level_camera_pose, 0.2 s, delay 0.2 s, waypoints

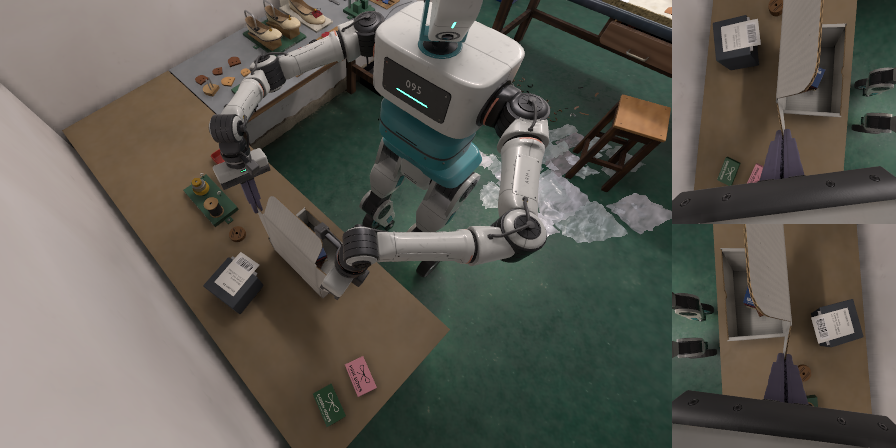R -270 807 489, 3 97 -22, -85 -9 -51, 2. L -44 807 256, -23 97 4, 55 9 83, 2. Base. Camera 990, -5 88 47, 100 5 0
R433702372503597478415491449002 L489702314477597504555509583002 B500500500

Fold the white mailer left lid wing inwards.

R437702374498597475403492478000 L491702318475597499526508596000 B501500500
